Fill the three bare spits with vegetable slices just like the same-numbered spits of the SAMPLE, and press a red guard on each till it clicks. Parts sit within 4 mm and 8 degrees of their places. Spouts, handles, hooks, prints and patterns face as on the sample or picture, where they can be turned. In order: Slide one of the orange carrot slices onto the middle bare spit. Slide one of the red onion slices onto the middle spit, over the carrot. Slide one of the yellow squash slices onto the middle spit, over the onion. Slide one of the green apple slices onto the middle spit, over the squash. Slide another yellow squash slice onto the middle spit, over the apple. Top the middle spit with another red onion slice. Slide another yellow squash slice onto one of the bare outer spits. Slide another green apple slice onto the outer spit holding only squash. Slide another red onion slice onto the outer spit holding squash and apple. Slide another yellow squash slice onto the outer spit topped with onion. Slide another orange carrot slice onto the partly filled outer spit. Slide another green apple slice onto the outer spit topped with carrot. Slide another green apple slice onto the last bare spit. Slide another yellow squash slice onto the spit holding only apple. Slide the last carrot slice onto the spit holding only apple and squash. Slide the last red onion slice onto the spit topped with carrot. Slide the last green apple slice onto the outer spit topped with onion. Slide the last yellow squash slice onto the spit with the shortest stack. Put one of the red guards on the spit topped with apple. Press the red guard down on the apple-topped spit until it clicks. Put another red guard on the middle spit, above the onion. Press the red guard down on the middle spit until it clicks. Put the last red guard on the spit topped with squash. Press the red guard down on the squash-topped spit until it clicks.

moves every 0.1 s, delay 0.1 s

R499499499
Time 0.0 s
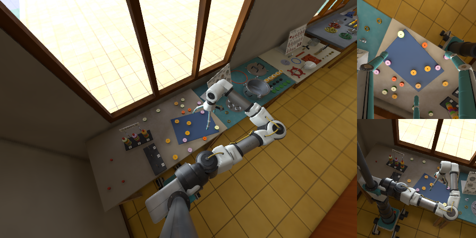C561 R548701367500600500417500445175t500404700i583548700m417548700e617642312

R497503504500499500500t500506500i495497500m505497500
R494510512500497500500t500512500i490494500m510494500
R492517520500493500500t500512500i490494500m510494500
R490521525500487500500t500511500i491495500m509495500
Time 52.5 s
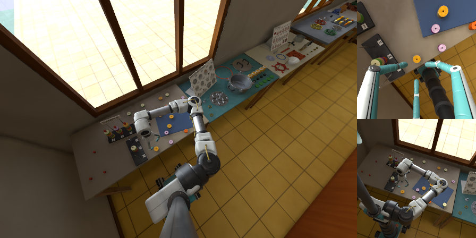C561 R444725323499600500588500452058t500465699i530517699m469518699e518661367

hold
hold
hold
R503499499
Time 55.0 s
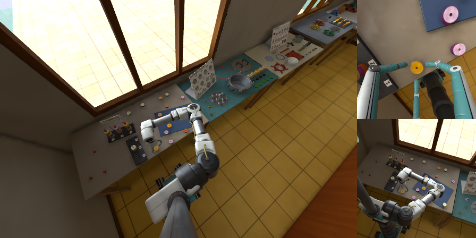C561 R446758324500600500588500452058t500465699i530517699m469518699e524678364

R501517496t500504499i495497499m505497499
R501522496t500501500i499500500m501499500
R500518498t500504500i496497500m505497500
R500512499t500501501i500500501m501500501
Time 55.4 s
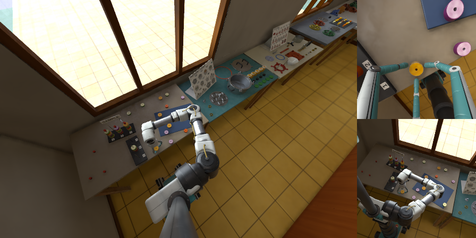C561 R446764323500600500588500452052t500467699i528516699m472516699e524680363

R500507499t500504500i497498500m504498500
R500503499t500504500i496498500m504498500
Rt500505500i496498500m504497500
Rt500504500i496498500m503498500
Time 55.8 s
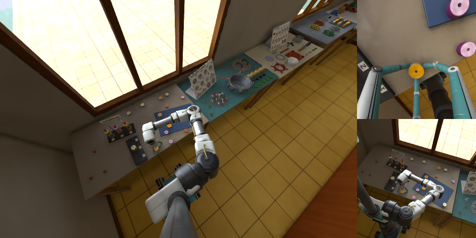C561 R446767323500600500588500452042t500472699i524514699m477514699e524682362

Rt500502499m503498499
Rt500505498i492495498m509495497
Rt500510497i487492496m514492495
hold
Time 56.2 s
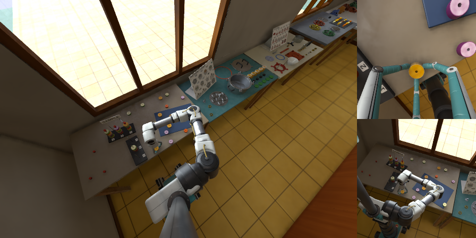C561 R446767323500600500588500452039t500474699i522513699m478513699e524682362

R498493498m512493497
R495481498
R487468498
R475459497e477480503
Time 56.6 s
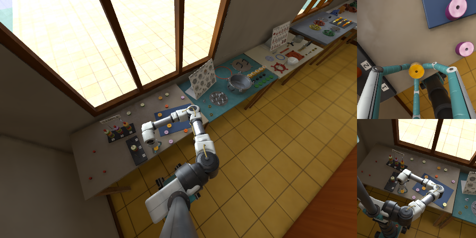C561 R445763323500600500588500452038t500474698i522513699m479512699e524681363

R465455497e467479501
R457454496e461477499
R455455496
R455456496
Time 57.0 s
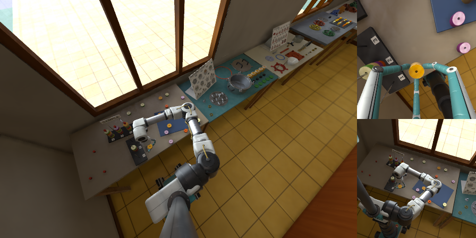C561 R433748322500600500588500452038t500474698i522513699m479512699e513674363

R455456496
R455457496
R454459496
R454465496
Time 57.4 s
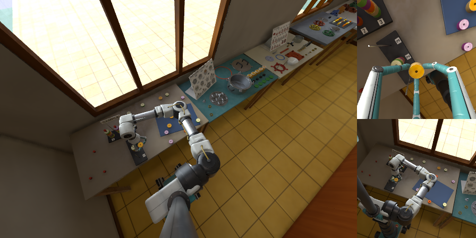C561 R417733322500600500588500452038t500474698i522513699m479512699e499667361

R458473496
R465484496
R475494497
R487502498
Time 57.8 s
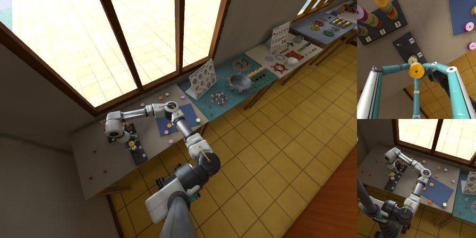C561 R404725321501600500588499452038t500474698i522513699m479512699e486661356

R495507499
R500507499
R500506499
hold
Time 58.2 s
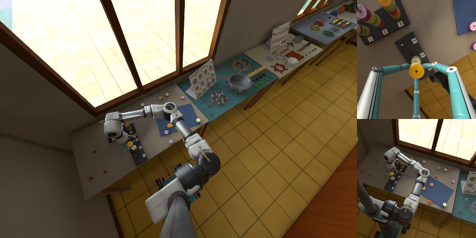C561 R401727321500600500588500452038t500474698i522513699m479512699e483661354

R500502499
hold
hold
hold
R499502497
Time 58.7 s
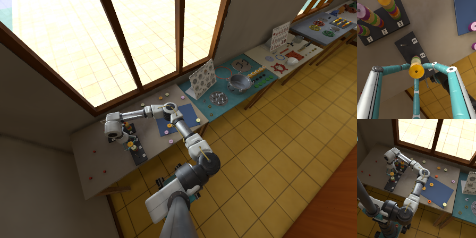C561 R401728321500600500588500452038t500474698i522513699m479512699e484662354

R498504497i487492495
R498506497
R499507498
R500508498
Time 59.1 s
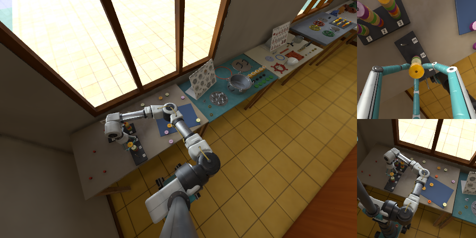C561 R401730321500600500588500452038t500474698i522513698m478512699e483662354

R500508498
hold
hold
hold
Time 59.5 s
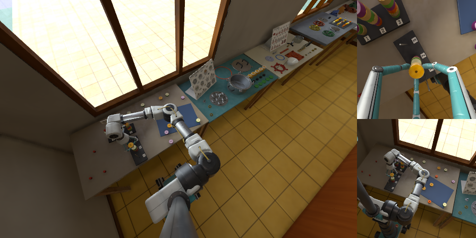C561 R401732321500600500588500452038t500474698i522513698m478512699e483664354

R500508498
R499517499
R500526499i488492496
R500528499
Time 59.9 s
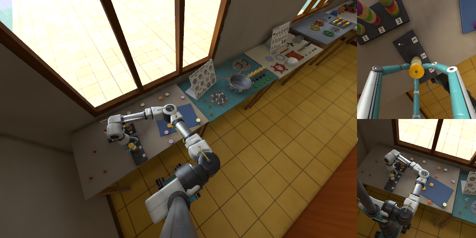C561 R401736321500600500588500452038t500474698i522513698m478512699e483665354

R500526498
R500520498t500507499i491494498m509495498
R499512498t500502499i497498499m503498499
R500506499t500499500i501500500m499500500
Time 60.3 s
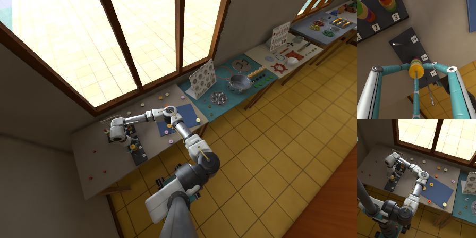C561 R401745321500600500588500452038t500474699i522513699m478512699e484670353

Rt500499500i501501500m499501500
R500500499t500499500i501501500m499501500
hold
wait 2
R500485499t500498500i502501500m497501500
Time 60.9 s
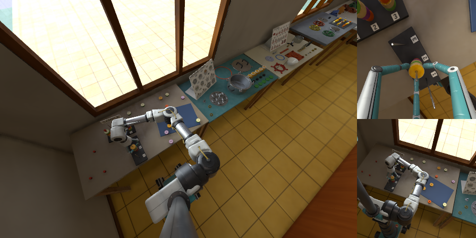C561 R401746321500600500588500452042t500472699i524514699m477513699e484671353

R502470500t500497500i503502500m496502500
R509458504t500496500i504502500m495503500
R520459510t500497501
R535476520t500498501i502501501
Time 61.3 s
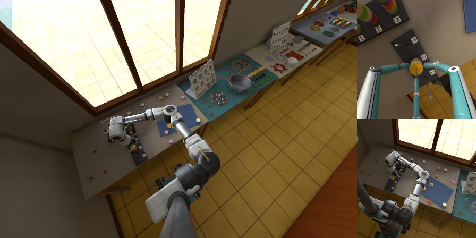C561 R402738321500600500588500452050t500469699i527516699m473515699e485667354

R547496528
R555512532
R557517534
R556518533
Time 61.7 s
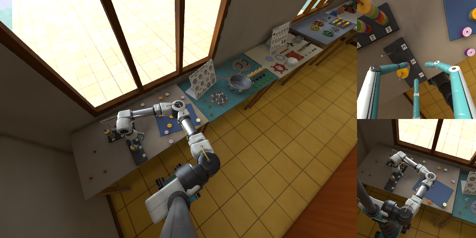C561 R416734330499600500588501452054t500467700i529517700m471516699e500665361

R555518532
R555518532
R556518532
R556518533
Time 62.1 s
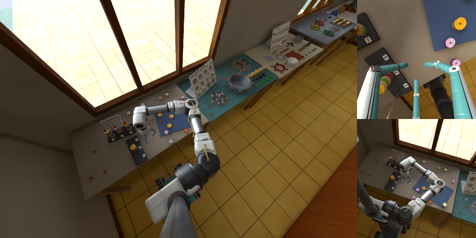C561 R436741342499600500588500452054t500467700i529517700m471516699e522668366

R555518533
R554518532
R550518529
R540517523
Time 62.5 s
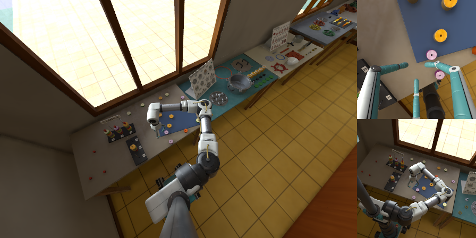C561 R455747354500600500588500452054t500467700i529517700m471516699e543669365

R529516516
R515513509
R506511503
R501508500
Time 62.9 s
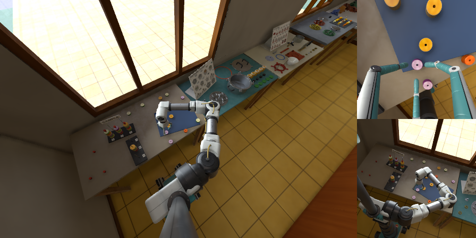C561 R466753361500600500588500452054t500467700i529517700m471516699e554670363

R499505498
hold
R499500498
hold
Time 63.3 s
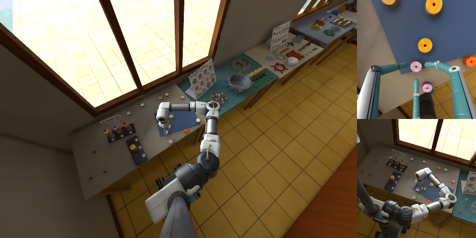C561 R467756361500600500588500452054t500467700i529517700m471516699e555671362

R500499499
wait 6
R500507499t500503499i496498499m503498499
R500516499t500507499i491495498m509495499
R500521498t500502500i497498499m502499500
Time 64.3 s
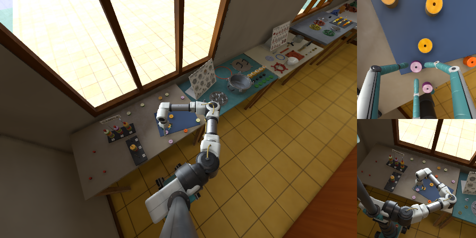C561 R467757361500600500588500452050t500468699i527515699m473515699e555671362

R500519498t500500501i500500501m500500501
R500512498t500503501i498499501m502499501
R500507498
Rt500505500i496498500m504498500
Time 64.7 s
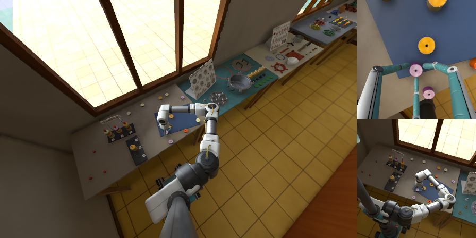C561 R467764361500600500588500452041t500473700i523513699m477513700e554674362

Rt500503499i497498499m503499499
Rt500507498i493496498m508495498
Rt500510497i488493496m513492496
Rt500511497i487492496m514491496
R499497499
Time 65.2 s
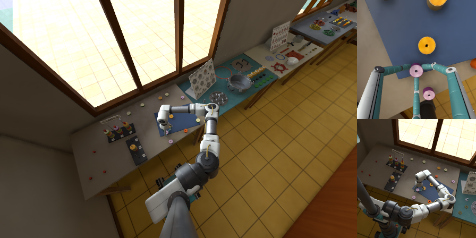C561 R467764361500600500588500452034t500476699i520512699m480512699e554674362

R496487497
R490475493
R476467484t500506499i492496498m508495498e481489507
R463466476e467490509
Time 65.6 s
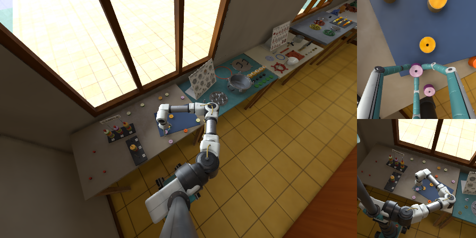C561 R465760360500600500588500452033t500476699i519511699m480512699e553673362

R453468470m508495497
R450470468
R449471467
R450471467
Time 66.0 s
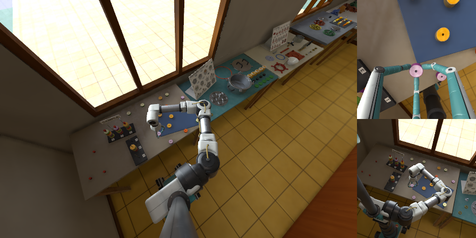C561 R450748350500600500588500452034t500476699i519512699m480512699e539670365

R450472468
R450472468
R449472468
R450472468
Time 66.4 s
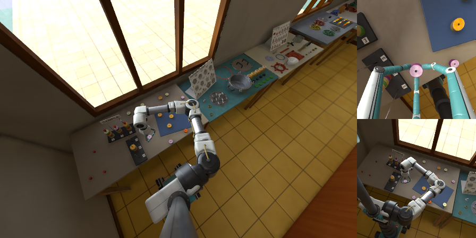C561 R432739340500600500588500452034t500476699i519512699m480512699e519668365

R450472467
R450472467
R452473469
R455476471
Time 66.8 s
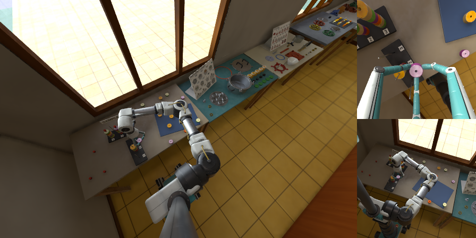C561 R415729329500600500588500452034t500476699i519512699m480512699e499664361

R463482475
R471490480
R483498488
R493505495
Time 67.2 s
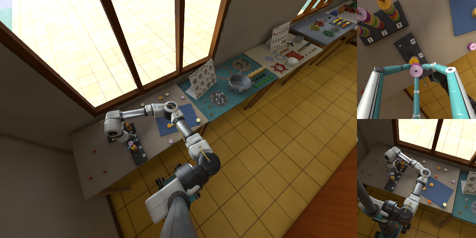C561 R404724322500600500588500452034t500476699i519512699m480512699e485660355

R499507499
R500507499
R500504499
R500503498
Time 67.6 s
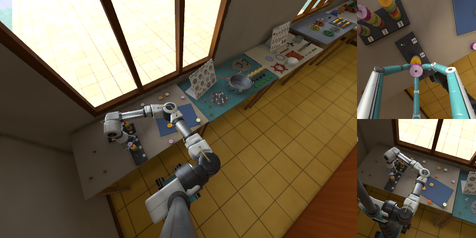C561 R402726321500600500588500452034t500476699i519512699m480512699e484661354

hold
hold
hold
R499502498
R498504498
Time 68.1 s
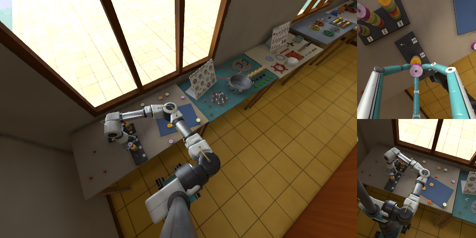C561 R402727321500600500588500452034t500476699i519512699m480512699e484662354

R498506498
R499507499
R500508499
R500509499
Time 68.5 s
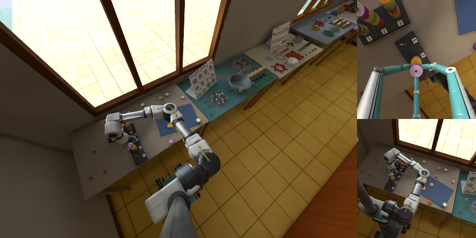C561 R401729321500600500588500452034t500476699i519512699m480512699e483663354

R500515498
R499521498
R499523498
R499521499t500504499i494496498m507496498
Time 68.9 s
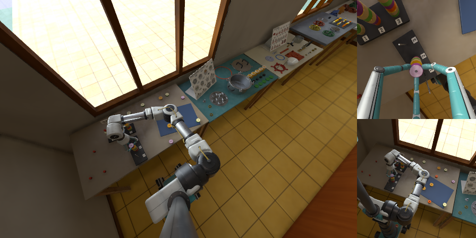C561 R401735321500600500588500452034t500476699i519512699m480512699e484665354

R500514499t500501500i498499500m502499500
R500507498t500499500i501500500m499500500
Rt500499500i501501500m499501500
R500500498t500498500i502501500m499501500
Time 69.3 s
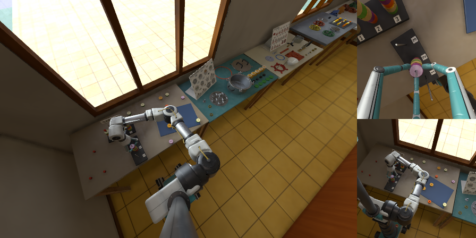C561 R401740321500600500588500452037t500475699i521512699m478513699e484668353

Rm499501500
hold
Ri502501500m499500500
R500497499t500498500i503502500m497501500
R500485499t500492500i508504500m493504500
R503473502t500492500i507504500m493504500
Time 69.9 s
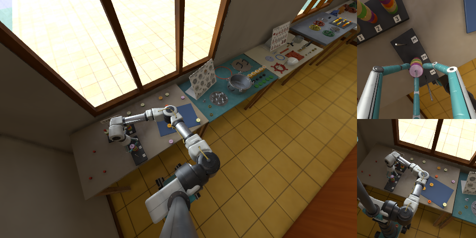C561 R401740321500600500588500452042t500473699i524514699m476514699e484669353

R512466512
R524469525i502501500
R535483537
R541497544
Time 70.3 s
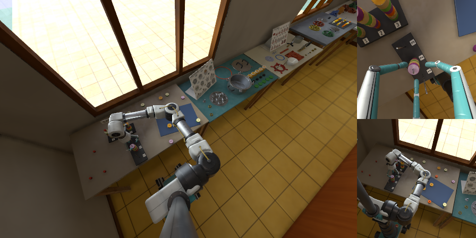C561 R405731325500600500588500452058t500465699i530518699m470518700e488664357

R544509546
R544512547
R543513546
R543513547
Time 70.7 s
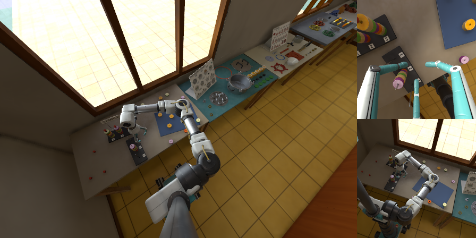C561 R420732341500600500588500452058t500465699i531518699m470518700e506664363

R543513546
R544513546
R543513546
R543513547
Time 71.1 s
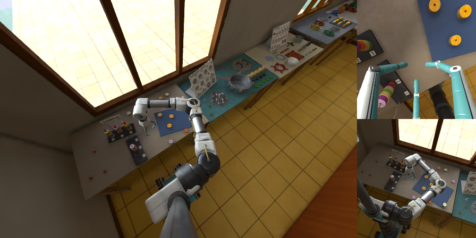C561 R433736355500600500588500452058t500465699i531518699m470518700e523665366

R543513547
R544513547
R544512546
R544512546
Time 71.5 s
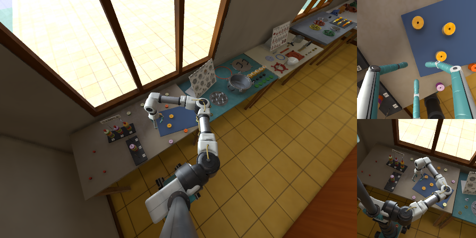C561 R448741372500600500588500452058t500465699i531518699m470518700e538666366

R543512546
R543513546
R541513545e525498495
R538513541
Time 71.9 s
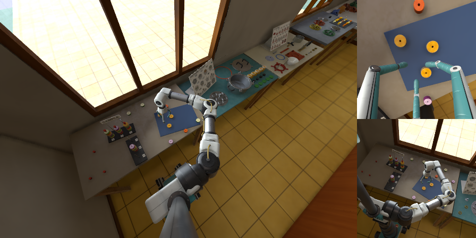C561 R465747391500600499588500452058t500465699i531518699m470518700e550667364

R531513533
R523513524
R513512513
R505510504
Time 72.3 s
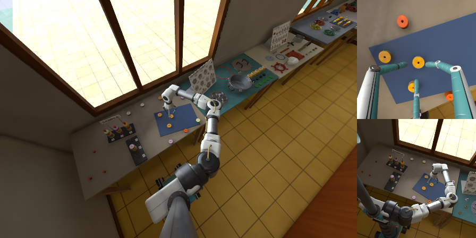C561 R477752404500600499588500452058t500465699i531518699m470518700e555667363

R500507499
R499505498
hold
hold
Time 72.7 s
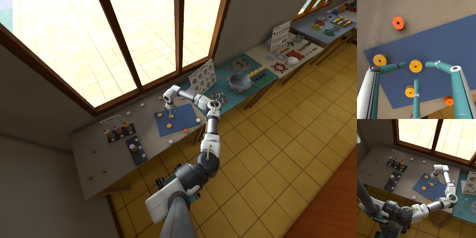C561 R478755405500600500588500452058t500465699i531518699m470518700e555668362

hold
R499508499m501500500
R499516499t500505499i494497499m506496499
R499521499t500501500i499499500m501499500
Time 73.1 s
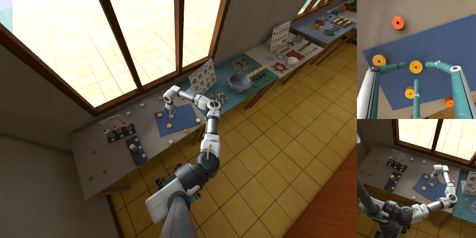C561 R478756405500600500588500452058t500465699i531518699m470518700e555668363

R500518499t500504499i495497499m505497499
R500512498t500501501i499499501m501500501
R500507498t500504501i497498501m504498501
Rt500504501i497498501m503498501
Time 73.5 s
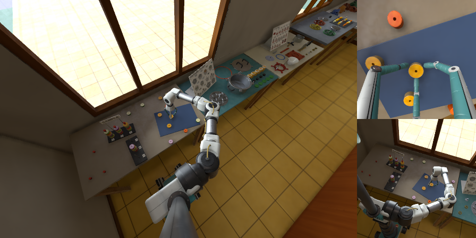C561 R478763405500600500588500452048t500469699i526515699m474515699e554671362

Rt500505500i495497500m504497500
Rt500503499i497498499m504498499
Rt500507498i492496497m509495497
Rt500510497i488493496m513492496
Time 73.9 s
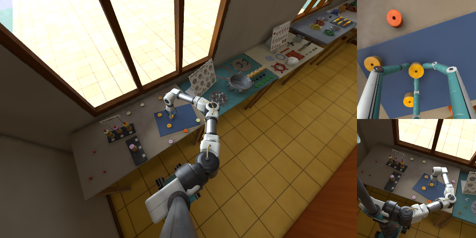C561 R478764405500600500588500452041t500473700i523513700m477513700e554672362

R499496498t500511497i487492496m514491495
R496486494i487492496
R492475486
R482470471m513492496
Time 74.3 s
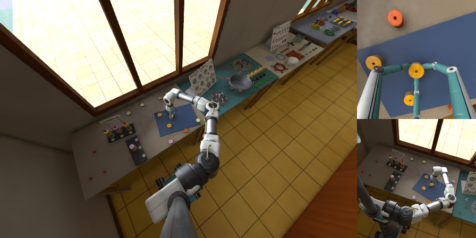C561 R477762404500600500588500452038t500474699i522513699m479513699e554671362

R473471457
R467475447
R464478444
R464479443
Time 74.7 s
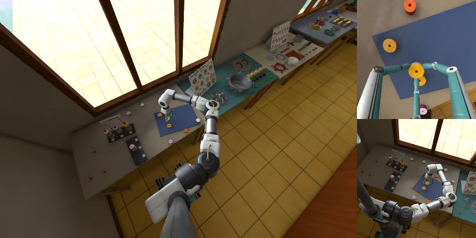C561 R468753390500600500588500452038t500474699i522513699m479513699e553669363

R464480443
R464480443
R465480443e471495505
R464480443
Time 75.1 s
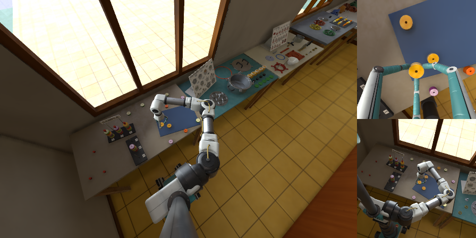C561 R455746371500600500588500452038t500474699i522513699m479513699e545668365

R465480443
R464480443
R464479443
R464480443
